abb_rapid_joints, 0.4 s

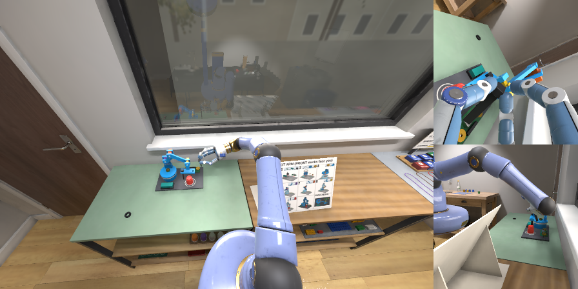R joints 15 70 20 62 54 88 -67, 598 190 1011, -23 95 -19, 83 29 47, 13, tips 0 -22 150, 13 8 147, -5 4 144. Torso joints 591. Base. Camera 24 144 1623, 74 -6 -66, -8 -100 0
MoveAbsJ [14.7,69.9,19.7,62.0,53.9,87.6,-67.5], vmax, fine, tool0;
g_MoveTo 12.9;
Set_thumb [0.0,-21.5,150.3];
Set_index [13.1,7.6,146.5];
Set_middle [-5.4,3.7,144.3];
Set_torso [591.3];
Set_base [0.0,0.0,0.0];

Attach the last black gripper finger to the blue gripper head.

MoveAbsJ [14.2,73.9,23.2,62.3,61.0,91.9,-50.9], vmax, fine, tool0;
g_MoveTo 0.0;
Set_thumb [0.0,-17.3,149.0];
Set_index [13.7,8.0,146.6];
Set_middle [-2.7,-1.5,141.6];
Set_base [0.0,-0.1,0.0];
